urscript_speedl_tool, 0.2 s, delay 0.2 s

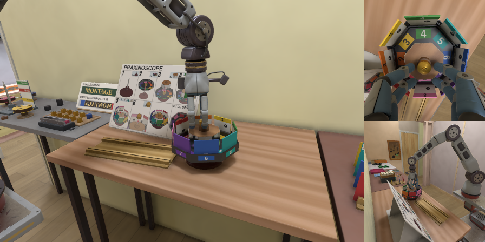R 37 246 610, 1 100 0, -3 0 -100, 37, tips 18 -26 147, 18 27 146, -18 26 147, -18 -26 146. Base. Camera 380, -2 37 93, 100 5 0

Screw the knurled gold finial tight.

speedl(in_tool([-0.020, 0.018, -0.175, 0.08, 0.12, 0.00]), a=5)
rq_move(133)
set_thumb([0.000, -0.013, 0.000])
set_index([0.000, 0.019, 0.000])
set_middle([0.000, 0.013, 0.000])
set_ring([0.000, -0.013, -0.001])
set_base([0.000, 0.000, 0.00])
